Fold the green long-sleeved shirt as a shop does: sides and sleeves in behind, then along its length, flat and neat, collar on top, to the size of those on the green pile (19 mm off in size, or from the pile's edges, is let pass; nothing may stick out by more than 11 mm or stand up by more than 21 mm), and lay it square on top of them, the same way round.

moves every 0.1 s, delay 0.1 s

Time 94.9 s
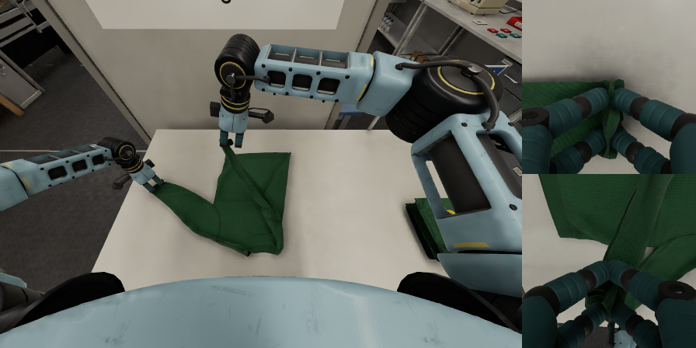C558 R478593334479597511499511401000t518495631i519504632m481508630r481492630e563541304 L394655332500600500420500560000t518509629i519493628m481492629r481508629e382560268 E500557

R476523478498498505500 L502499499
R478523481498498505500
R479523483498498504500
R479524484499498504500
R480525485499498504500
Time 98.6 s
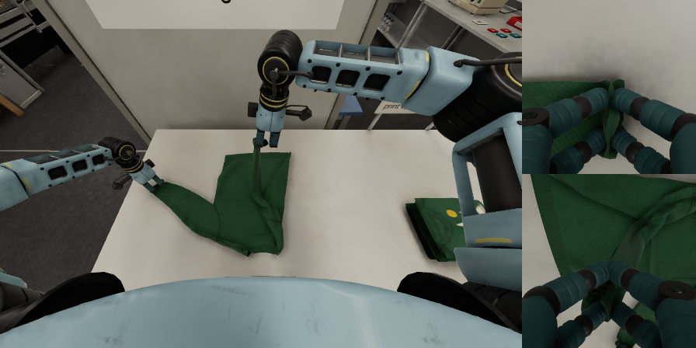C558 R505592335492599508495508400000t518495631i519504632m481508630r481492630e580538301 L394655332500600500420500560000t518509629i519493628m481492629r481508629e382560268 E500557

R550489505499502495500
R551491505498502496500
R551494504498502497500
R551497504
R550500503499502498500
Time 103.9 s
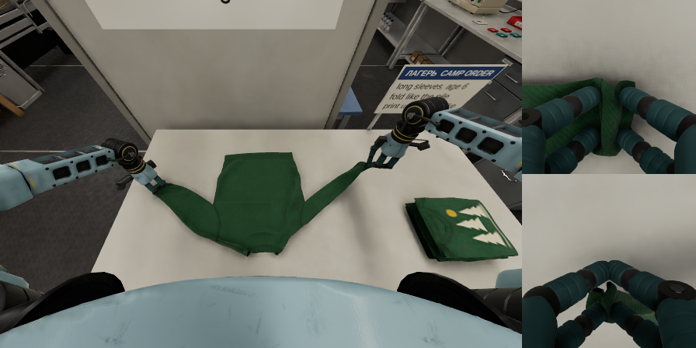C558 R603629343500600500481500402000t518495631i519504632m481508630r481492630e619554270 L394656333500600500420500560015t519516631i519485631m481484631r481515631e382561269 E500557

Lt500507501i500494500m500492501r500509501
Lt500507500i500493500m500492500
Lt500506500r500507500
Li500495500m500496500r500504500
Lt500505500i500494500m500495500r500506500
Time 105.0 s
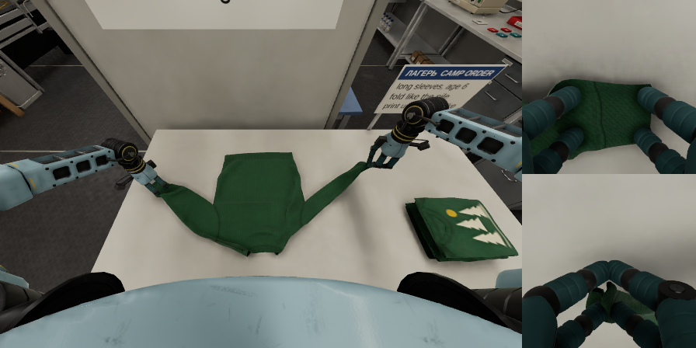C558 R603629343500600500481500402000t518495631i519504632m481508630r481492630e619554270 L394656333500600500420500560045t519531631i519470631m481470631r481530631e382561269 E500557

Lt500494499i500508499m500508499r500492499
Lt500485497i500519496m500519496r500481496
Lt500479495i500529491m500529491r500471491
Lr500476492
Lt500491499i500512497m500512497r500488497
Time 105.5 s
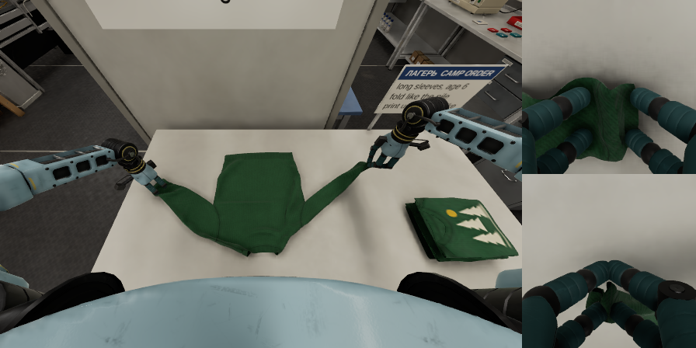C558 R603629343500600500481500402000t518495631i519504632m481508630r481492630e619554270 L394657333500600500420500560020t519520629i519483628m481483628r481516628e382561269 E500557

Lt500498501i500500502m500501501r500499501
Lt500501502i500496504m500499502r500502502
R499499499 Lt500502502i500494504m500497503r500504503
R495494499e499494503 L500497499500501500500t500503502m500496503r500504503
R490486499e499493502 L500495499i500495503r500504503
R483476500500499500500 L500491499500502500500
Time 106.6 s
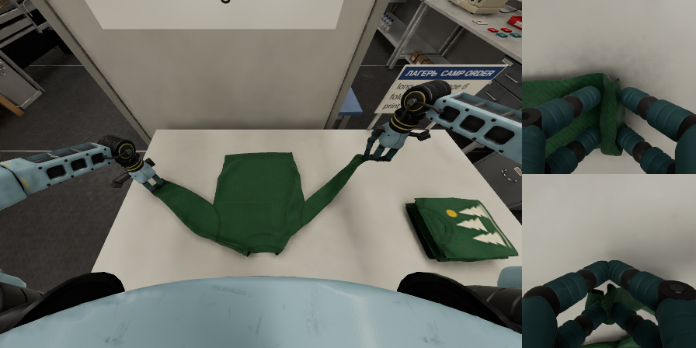C558 R594617343500600500482500402000t518495631i519504632m481508630r481492630e619550271 L395652333500600500422500563014t519516630i519485631m481486630r481515630e381560267 E500557

R463459499500498500500 L502482496500506500500t500512501i500487501m500486501r500513501
R464463499 L502483496500507500500t500511500i500487500r500513501
R465468499500498500500 L504483495500507500500
R467472498 L505483494500509500500
R468476498 L508483492500510500500
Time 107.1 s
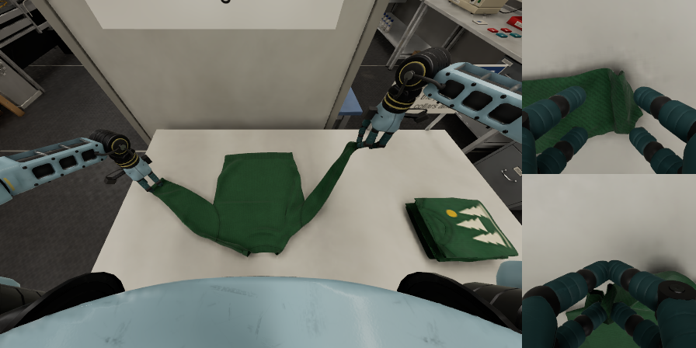C558 R580601343500600500485501401000t518495631i519504632m481508630r481492630e616546275 L395646331500600500428500569037t519527631i519474631m481474631r481526631e379557264 E500557

R469477498500499500500e489488513 L510483490500513500500t500501500
R469478498501498501500 L512483488500515500500
R468479497 L515483487500517500500
R469480497501498501500 L517483485500519500500
R469480497501498500500 L520483484500521500500
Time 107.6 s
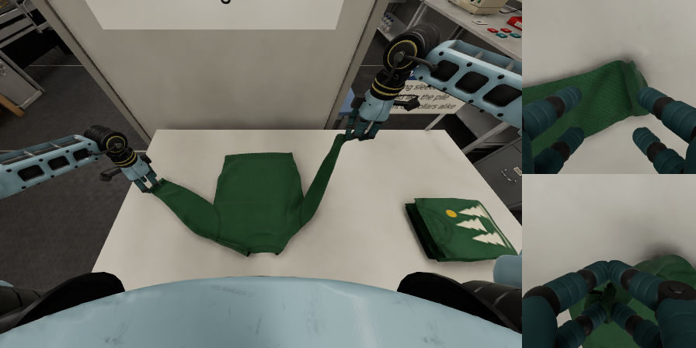C558 R567593342500600501487501401000t518495631i519504632m481508630r481492630e612542279 L399640328499600500441499580040t519528631i519472631m481472631r481528631e377555260 E500557

R469481498 L521483482499522500500
R469482498501499500500 L523483482499523500500
R469485497502499500500 L523484481499523499500
R468486497502498501500 L524485481500524499500
R468488497 L525486480500524499500
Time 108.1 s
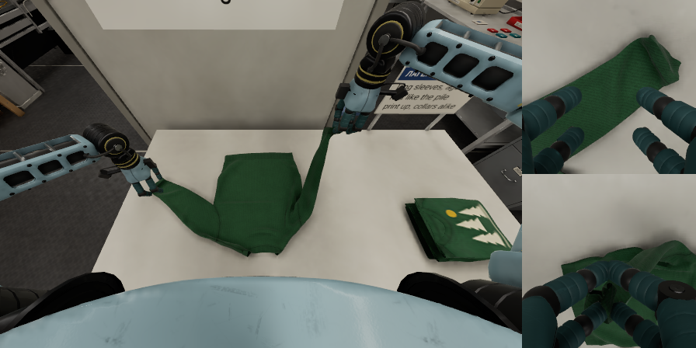C558 R554585342500600503489503401000t518495631i519504632m481508630r481492630e606538285 L408633321500600500469500595040t519528631i519472631m481472631r481528631e376554255 E500557

R468489497502498501500 L525488480500524500500
R468492498 L525489481499524500500
R467494498502498500500 L525491482499523500500
R466497498 L525493483500523500500
R464498498502498501500e478494514 L526494482500523500500
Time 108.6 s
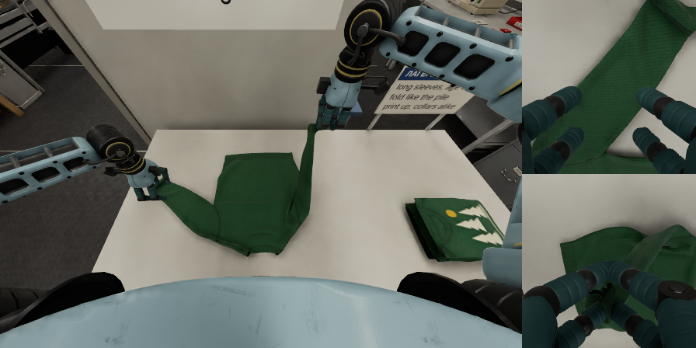C558 R542582341500600505491505401000t518495631i519504632m481508630r481492630e601536290 L417629315500600500498500600040t519528631i519472631m481472631r481528631e375553254 E500557

R462500498502498502500e478494513 L527495481500524500500
R460501498502498503500 L530495480500524499500
R459502498502498503500 L531496480499525499500
R458502498502498504500 L533496480499526500500e503497514
R459502498502498504500 L533497480499526500500
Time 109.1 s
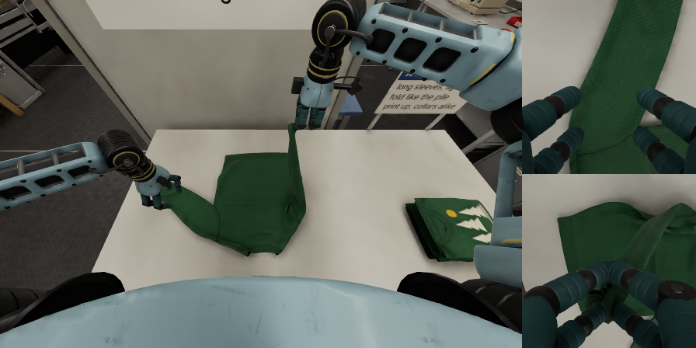C558 R527582341498600507493507400000t518495631i519504632m481508630r481492630e592534295 L428627308500600501530500596040t519528631i519472631m481472631r481528631e375554255 E500557

R459503498502498505500 L532497481500525500500
R462503498502498505500 L530497482500523500500
R465503497502498505500 L528497483500521500500
R471502498 L524498485500518499500
R477502498502499504500 L520498488500515499500
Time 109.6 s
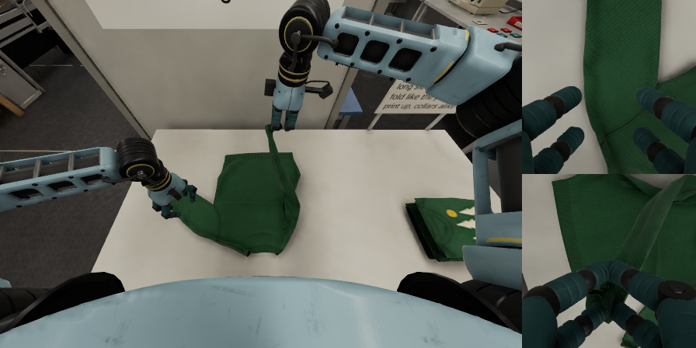C558 R512583341492599509496509400000t518495631i519504632m481508630r481492630e583534299 L440625301499600500559500581040t519528631i519472631m481472631r481528631e377553261 E500557

R484502498 L514499492
L509499495500505500500
hold
L502499498
hold
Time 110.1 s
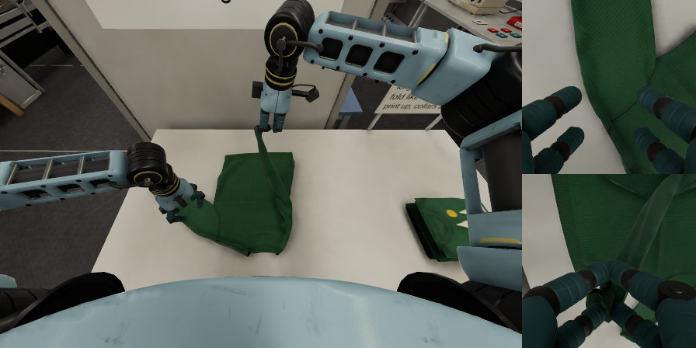C558 R505584340489599510496510401000t518495631i519504632m481508630r481492630e580535300 L445625298500600500569500572040t519528631i519472631m481472631r481528631e379553264 E500557

hold
R501499499
hold
R502499499
hold
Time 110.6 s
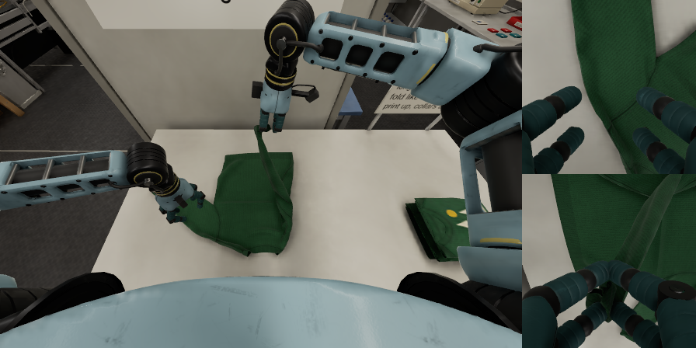C558 R505584340489599510496510401000t518495631i519504632m481508630r481492630e580535300 L445625298500600500569500572040t519528631i519472631m481472631r481528631e379553264 E500557

R502499499
hold
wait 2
R495500499
R488501499500499501500
R478502498501499502500
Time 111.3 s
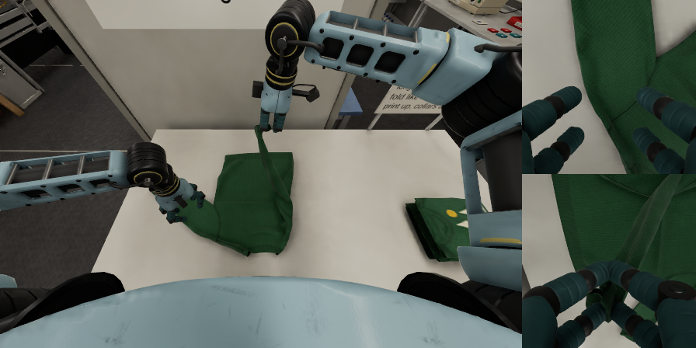C558 R505584340489599511496510401000t518495631i519504632m481508630r481492630e580535300 L445625298500600500569500572040t519528631i519472631m481472631r481528631e379553264 E500557

R472503498501499503500
R469503498502499504500
R469504498502499504500
R470505498502499504500
R471506498
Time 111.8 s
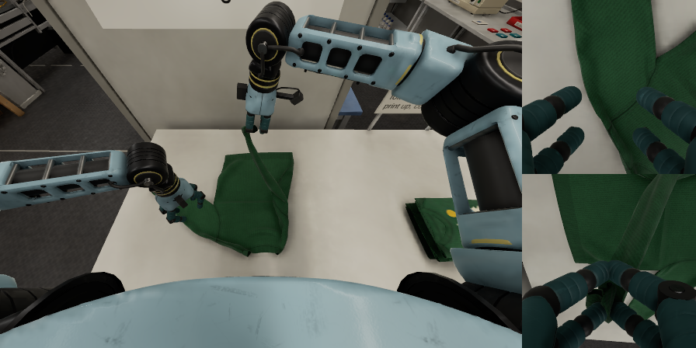C558 R495585340486598511497511401000t518495631i519504632m481508630r481492630e573536302 L445625298500600500569500572040t519528631i519472631m481472631r481528631e379553264 E500557

R472506498501500503500
R473507498501500503500
R477506498501500503500
R482506498
R489503498501500502500
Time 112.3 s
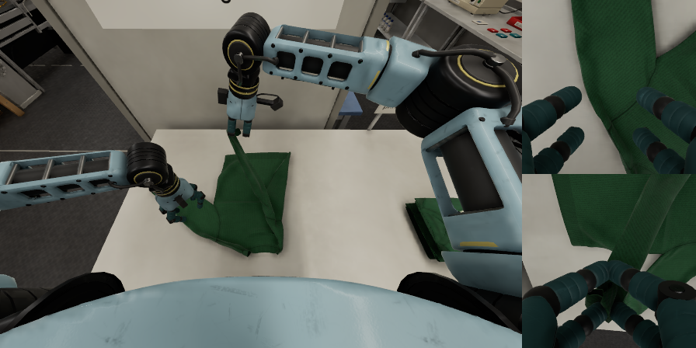C558 R484588340482598513497512401000t518495631i519504632m481508630r481492630e564537304 L445625298500600500569500572040t519528631i519472631m481472631r481528631e379553264 E500557

R495502499
R499500499501500501500t500525484
hold
hold
hold
hold
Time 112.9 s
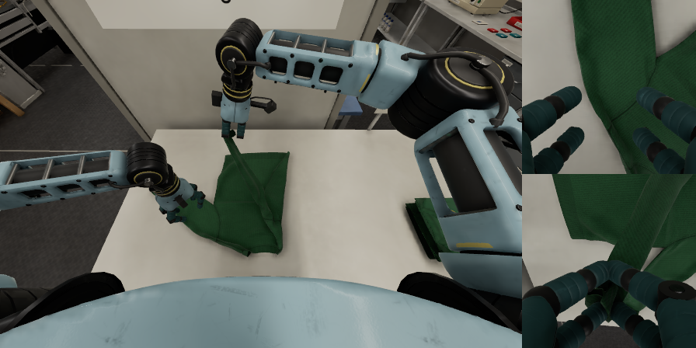C558 R480589340481597514497513401000t518495631i519504632m481508630r481492630e562538304 L445625298500600500569500572040t519528631i519472631m481472631r481528631e379553264 E500557

L508500499500503499500t500499500i500501500m500502500r500499500
L515500498500506499500
L525501497500510498500t500496499i500506499m500507498r500493498
L532502497500513498500t500498500i500502500m500502500r500498500
L538503496500515497500t500497499i500505499m500505499r500495499
L542503496500517497500t500501500i500499500m500499500r500501500
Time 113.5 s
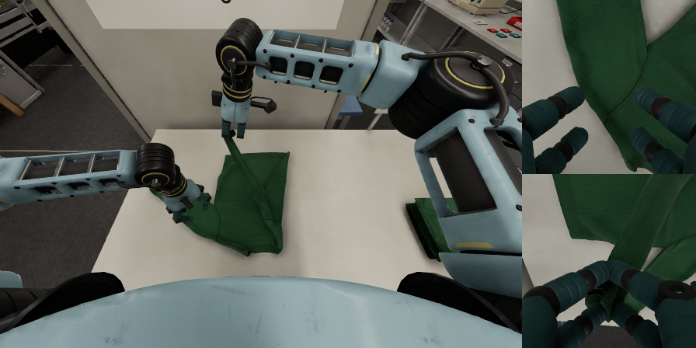C558 R480589340481597514497513401000t518495631i519504632m481508630r481492630e563538304 L451625298501600500575499566034t519525631i519475631m481476631r481524630e382553269 E500557

L546503495501518497500t500497499i500505499m500505499r500495499e527502537
L548504496501519497500t500499501i500501501m500500501r500500501e533502539
L549504496501519497500t500497500i500504499m500505499r500495499
L548505496501519497500t500499501i500500501m500499501r500501501
L546504496501518498500
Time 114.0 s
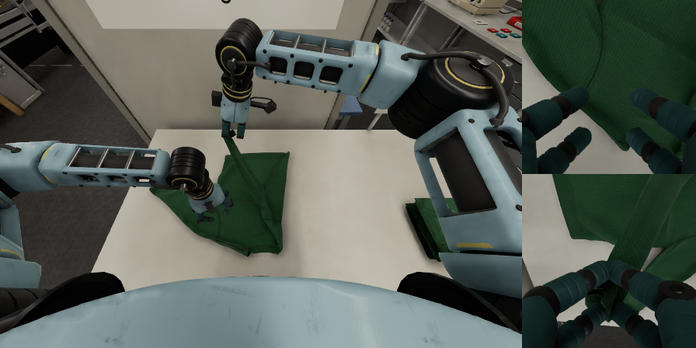C558 R480589340481597514497513401000t518495631i519504632m481508630r481492630e562538304 L468627297505600500589496546030t519524631i519478631m481478631r481522631e392555284 E500557

L543505497502517498500m500499500r500500501
L540505498502515499500m500499500r500501500
L538506499501514499500
L537507500501514500500r500501500
L537508500501514501500
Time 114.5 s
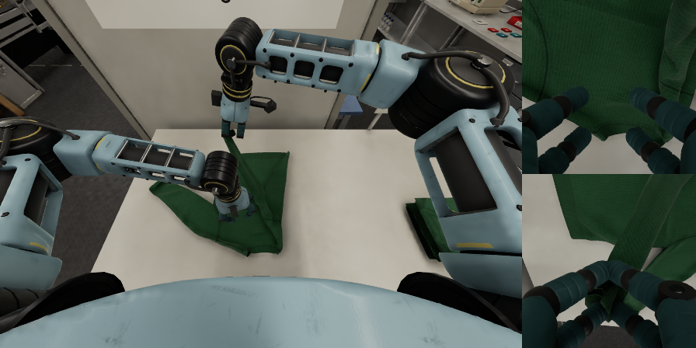C558 R480588340481597514497513401000t518495631i519504632m481508630r481492630e562538304 L484629296506600500597494525029t519523631i519477631m481478631r481522631e407557295 E500557

L536509500501514501500
L536510500501513501500
L535510500501512501500
L534511500501512502500t500499500i500502500m500501500r500498500
L532511500501512502500i500501500m500501500r500499500
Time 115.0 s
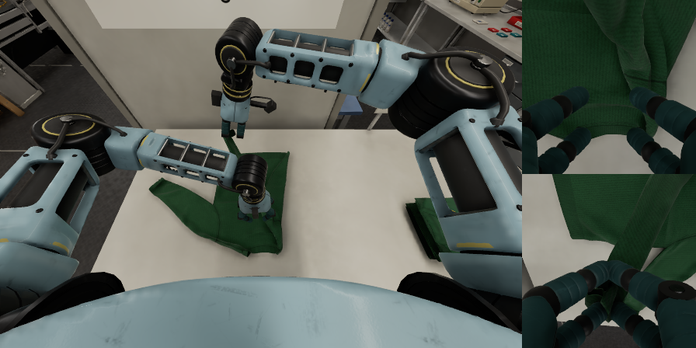C558 R480588340481597514497513401000t518495631i519504632m481508630r481492630e562538304 L498633297504600500600496507029t519523631i519477631m481478631r481523631e422560301 E500557

L530510501501511502500m500500501
L527509501501510502500m500500501
L524508501501508502500m500499500
L520507500500507501500
L516506500500505501500
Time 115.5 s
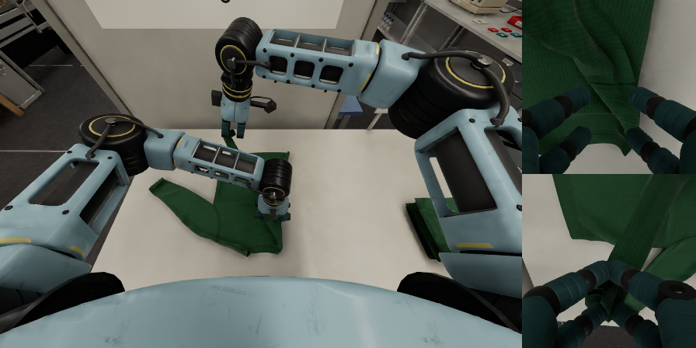C558 R480588340481597514497513401000t518495631i519504632m481508630r481492630e562538304 L510637298500600500600500492027t519522631i519478631m481478631r481522631e437563303 E500557

L510504500
L505502500501502500500
hold
Lm500501500
hold
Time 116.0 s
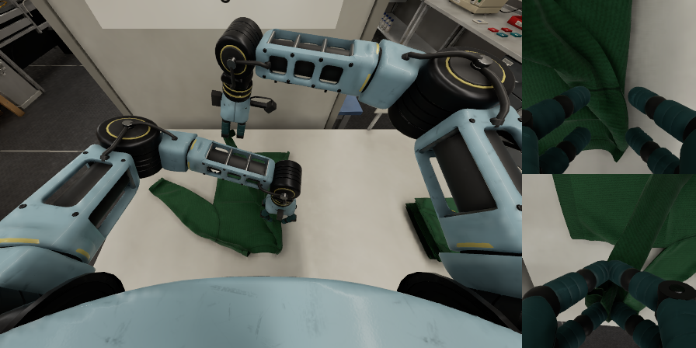C558 R480588340480597514497513401000t518495631i519504632m481508630r481492630e562538304 L513639298500600500599500488027t519522631i519478631m481477631r481522631e440564303 E500557

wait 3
L499500499
hold
hold
L499505500500496500500
L499509500500492500500t500501500i500499500m500499500r500501500
L499515501500487500500
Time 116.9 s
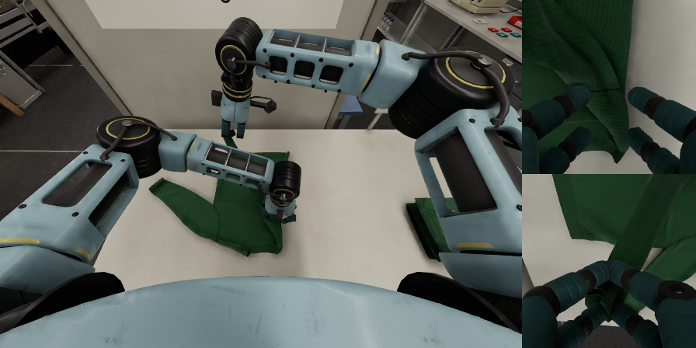C558 R480588340480597514497513401000t518495631i519504632m481508630r481492630e562538304 L513639298500600500599500489027t519522631i519478631m481478631r481522631e440564303 E500557

L499519502500484500500
L499522502500482500500
L499522502500482500500
L499521501500485500500
L499518501500489500500
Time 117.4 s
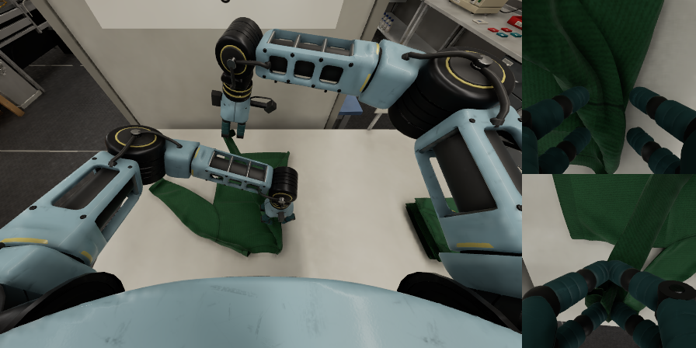C558 R480588340481597514497513401000t518495631i519504632m481508630r481492630e562538304 L513647299500600500599500511029t519523631i519477631m481477631r481523631e440568302 E500557

L499516500500493500500
L500513499
L500510499
L500507499
hold
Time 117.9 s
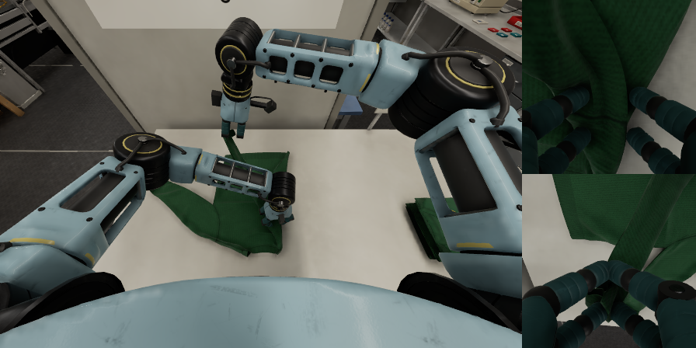C558 R480588340480597514497513401000t518495631i519504632m481508630r481492630e562538304 L513653300500600500598500519029t519523631i519477631m481477631r481523631e441572301 E500557

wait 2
L500500499t500499500i500501500m500501500r500499500
Lt500495499i500508498m500507498r500493498
Lt500491497i500514496m500513496r500486496
Lt500489497i500516495m500516495r500484495
Lt500490497i500515495m500515495r500485495
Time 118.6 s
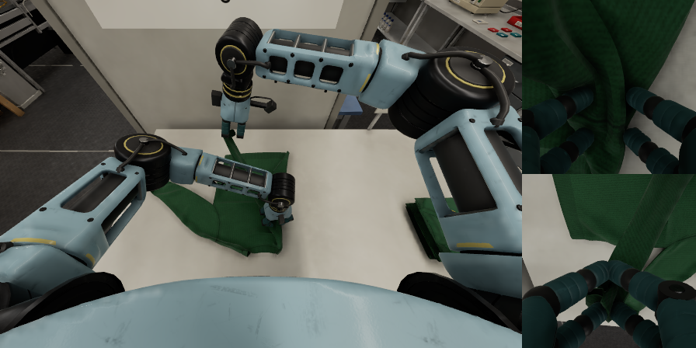C558 R480588340480597514497513401000t518495631i519504632m481508630r481492630e562538304 L513654300500600500598500519020t519519630i519483630m481482630r481518630e441572301 E500557

Lt500492498i500511496m500511496r500489496
Lt500494499i500508498m500508498r500492498
Li500505498m500507498r500493498
Lt500494498i500508497m500510497r500490497
Lt500491496i500513494m500514493r500486493
Lt500488495i500516492m500518491r500482491
Lt500484492i500522487m500524486r500476486
Lt500482491i500524485m500526484r500474484
Lt500481490i500526483m500528482r500472482
hold
hold
Lr500472481
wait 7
L501497499
L503495498501501500500
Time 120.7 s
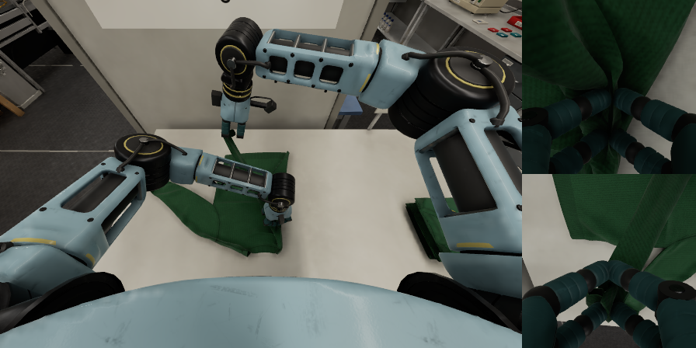C558 R480588340480597514497513401000t518495631i519504632m481508630r481492630e562538304 L513654300500600500598500519000t519510629i519494627m481492628r481508628e441572301 E500557

L506492497
L507490496500502500500
L508488496500502500500
L508488496500502500500
L508489497500502500500
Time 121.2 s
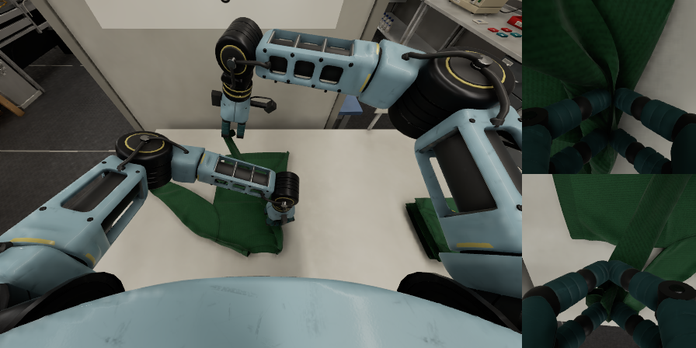C558 R480588340480597514497513401000t518495631i519504632m481508630r481492630e562538304 L515650299500600500599500517000t519510629i519494627m481492628r481508628e443571301 E500557

L506491497
L504494498
hold
L501498499
hold
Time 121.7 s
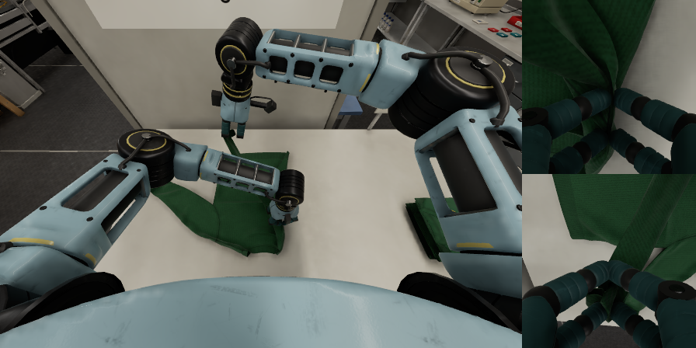C558 R480588340480597514497513401000t518495631i519504632m481508630r481492630e562538304 L517648298500600500599500516000t519510629i519494627m481492628r481508628e444570301 E500557

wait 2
R505498499500500499500 L502499498500503500500
R511497499 L505498497500507500500
R520496499499501498500 L509497496500511500500
R526495499499501497500 L512497495500515500500
R533494500498502496500 L514496494500518500500
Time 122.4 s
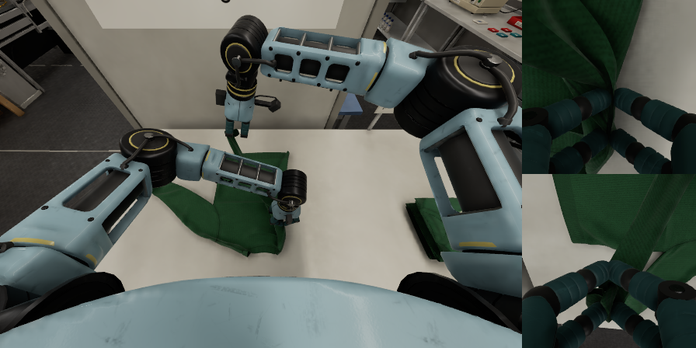C558 R484588340482597513497513401000t518495631i519504632m481508630r481492630e564537304 L519647298500600500600500508000t519510629i519494627m481492628r481508628e446570301 E500557

R537494500498502496500 L516496493500520500500
R541494500498502496500e528494494 L517496492500521500500
R543495499498502496500 L517496491500522500500
R546495499498502495500 L517497491500523499500
R547496499498502495500 L517497490500523499500
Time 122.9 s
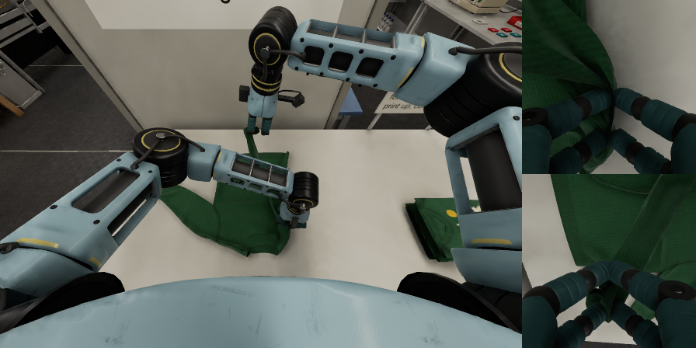C558 R499586340487598511495511401000t518495631i519504632m481508630r481492630e574536302 L525646295499600500598501481000t519510629i519494627m481492628r481508628e452569301 E500557

R547496500498502495500 L516498491500522499500
R546497500497502496500 L515498490501521500500
R545499499497502496500 L513499490501520500500
R545500499497502497500 L512500490500519500500
R546502499497502497500 L512501489500519500500
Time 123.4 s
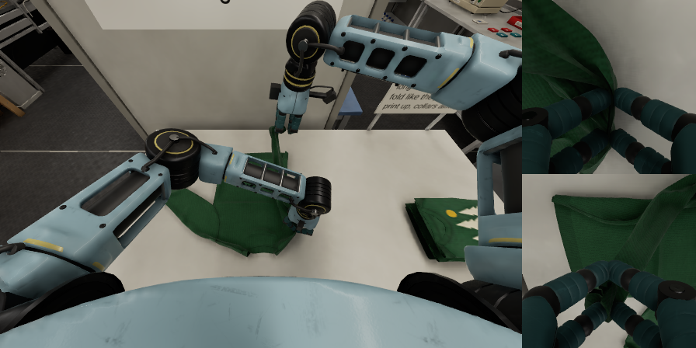C558 R517585341492599509493508401000t518495631i519504632m481508630r481492630e586536298 L531646292500600500589500454000t519510629i519494627m481492628r481508628e458568300 E500557

R547503499497502497500 L512502488500519500500
R548505498497502496500 L512502487500519499500
R549506498496502496500 L511503487500519499500
R549507498496502497500 L511504486500519499500
R549508498496502497500 L510504487500518500500
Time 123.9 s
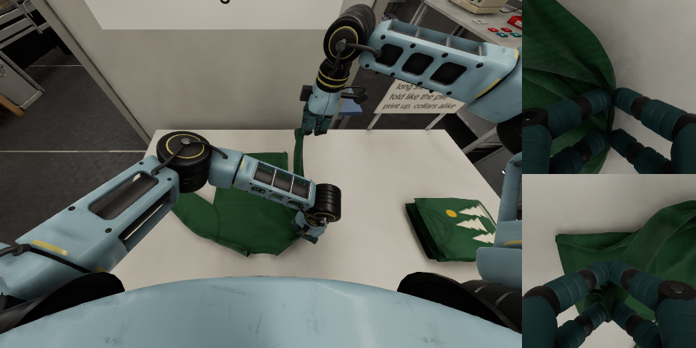C558 R536587341496600505491504401000t518495631i519504632m481508630r481492630e597538292 L536647288500600500574500433000t519510629i519494627m481492628r481508628e463569298 E500557

R549510498497502497500 L509504488500516500500
R548511498e522504481 L508504489500515500500
R546511498498501498500 L506505489500513500500
R544511498 L505505491500511500500
R542513498 L504504492500509500500
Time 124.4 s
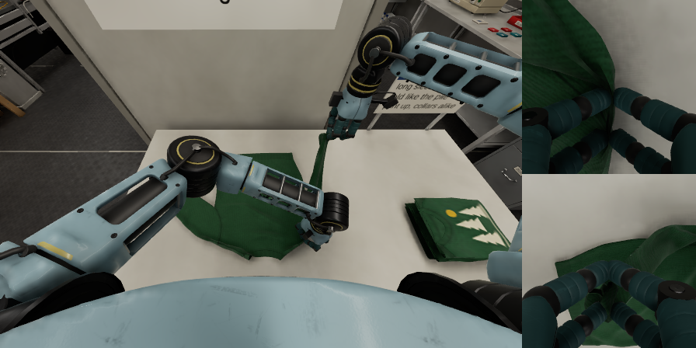C558 R555591340499600501489501401000t518495631i519504632m481508630r481492630e607540285 L539649284500600500559500419000t519510629i519494627m481492628r481508628e467570296 E500557

R541516499 L503504493500508500500
R540520499 L502504494500507500500
R539524500 L501504494500507500500e502507497
R538528500 L501504495500506499500e500510497
R538531499 L501504495500506499500e501512496
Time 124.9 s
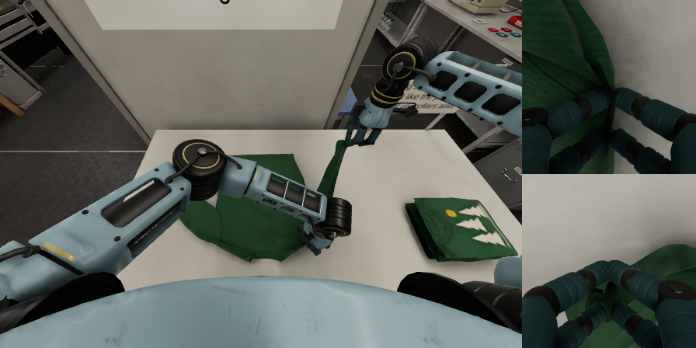C558 R571599341499600500489500401000t518495631i519504632m481508630r481492630e613544277 L541651281499600500550500413000t519510629i519494627m481492628r481508628e470570295 E500557

R537534499 L501504496500505500500
R535535499 L500505496500505500500
R533537499 L500504496
R531537499 L500504496500503500500
R528536499 L500504497
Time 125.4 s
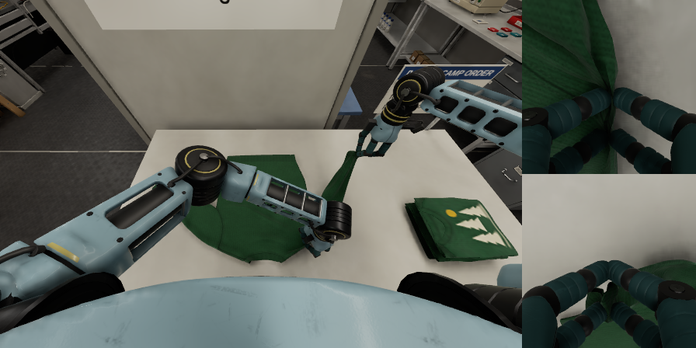C558 R585612341499600500489500401000t518495631i519504632m481508630r481492630e617548272 L541652280500600500544500410000t519510629i519494627m481492628r481508628e469574294 E500557

R526535499 L500503497500502500500e501509496
R524534499 L500503498e499511496
R521534500 L500502498e498512496
R520535500 L500503498
R519536500500499499500
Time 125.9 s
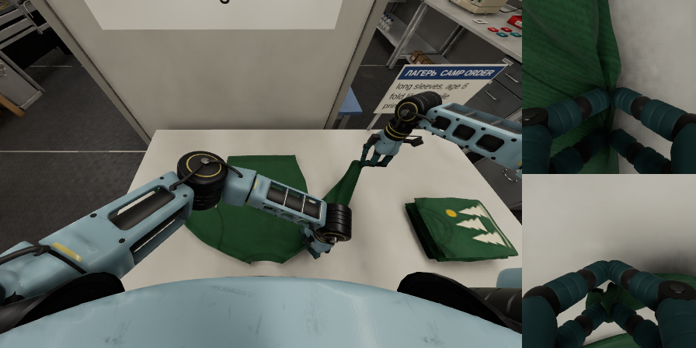C558 R595626341499600500489500401000t518495631i519504632m481508630r481492630e618552270 L541654279500600500542500409000t519510629i519494627m481492628r481508628e469576293 E500557

R519537500 L499502498
R517537501 L500502498
R516537501501499500500e494508509 L500502498
R515535501501499500500e493508510 L500502498
R513532501501498499500e493510509
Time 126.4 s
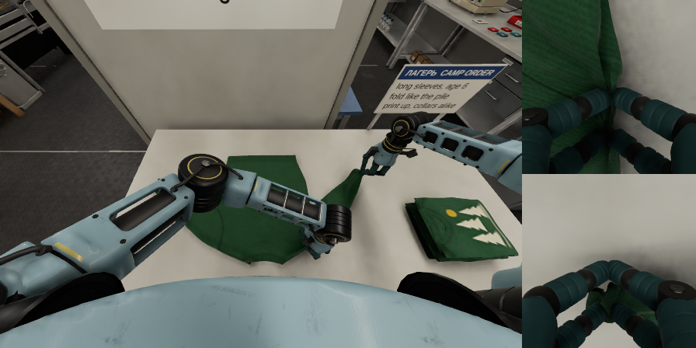C558 R603643342499600500490500400000t518495631i519504632m481508630r481492630e616557273 L542655279500600500542500409000t519510629i519494627m481492628r481508628e470578292 E500557

R512529500 L499501499
R508524500 L499501499
R506519500
R503512500
hold
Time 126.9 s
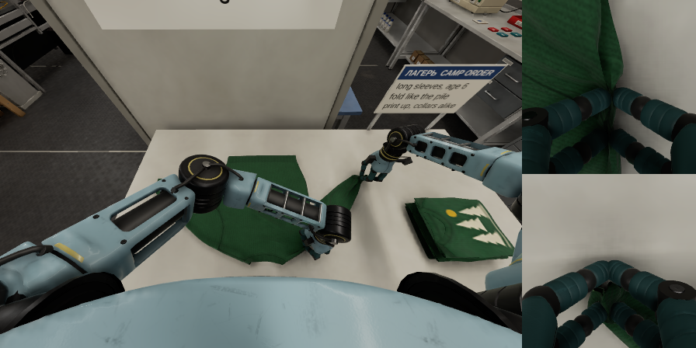C558 R607652343500600500491500400000t518495631i519504632m481508630r481492630e615560275 L542655279500600500542500409000t519510629i519494627m481492628r481508628e470578292 E500557

hold
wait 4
R498499499
R497499499
hold
hold
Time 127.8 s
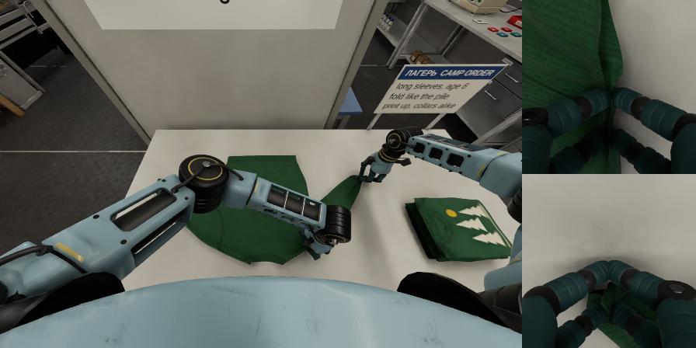C558 R607653343500600500491500400000t518495631i519504632m481508630r481492630e614561275 L542655279500600500542500409000t519510629i519494627m481492628r481508628e470578292 E500557

hold
hold
R499503498 L499501499
R499507498 L499503499
R499510498 L499504499
R499511499t500523486i500466476m500471481r500530481 L499504499
